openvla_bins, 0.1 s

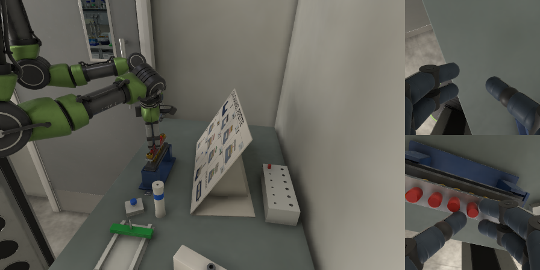R -168 28 782, 0 91 41, 26 39 -88, 11, tips 0 -14 145, 12 15 147, -12 12 146. L -204 -81 1012, -1 79 61, 85 33 -41, 26, tips 0 22 145, 12 -21 147, -12 -21 147. Base. Camera 533, 2 -88 -47

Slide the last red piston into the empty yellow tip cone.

129 120 124 128 128 128 32 128 128 128 128 128 128 128 128 128 128 128 128 128 128 128 53 128 128 128 128 128 128 128 128 128 128 128 128
